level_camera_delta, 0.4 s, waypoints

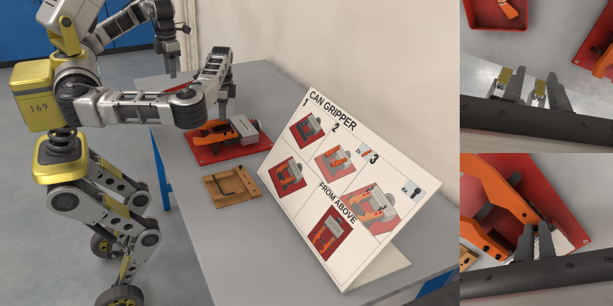R -27 579 985, 0 100 0, 11 0 99, 9. L -210 470 1102, 0 100 0, 51 0 -86, 34. Base. Camera 657, 0 60 80, 100 0 0

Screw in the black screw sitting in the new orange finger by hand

R500500500501611500498 B500500500
